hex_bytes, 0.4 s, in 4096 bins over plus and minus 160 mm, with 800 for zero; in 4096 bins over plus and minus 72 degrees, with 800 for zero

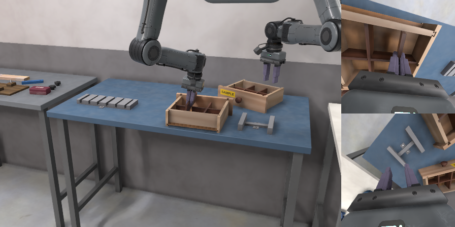R 429 418 1450, 0 100 1, -63 -1 78, 36. L 87 559 1546, -14 99 7, -94 -16 30, 7. Base. Camera 654, 0 37 93, 100 1 0

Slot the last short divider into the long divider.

8008008008008008009DF8037D989C6E08037FEFFF800800800
